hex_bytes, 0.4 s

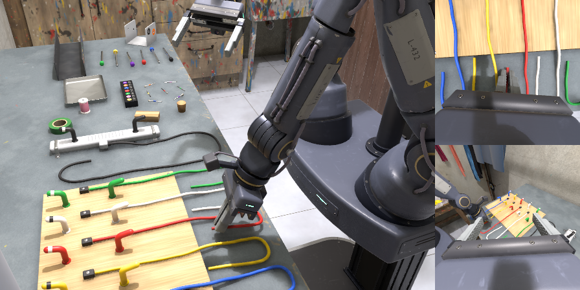R -31 327 832, -34 41 -84, -93 -4 36, 110. L 10 604 580, -40 92 -5, -14 0 99, 5. Camera 639, 0 58 82, 100 0 0

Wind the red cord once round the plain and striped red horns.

8017FB7FE800800800000B2B6BB7DE8978507BEFFE
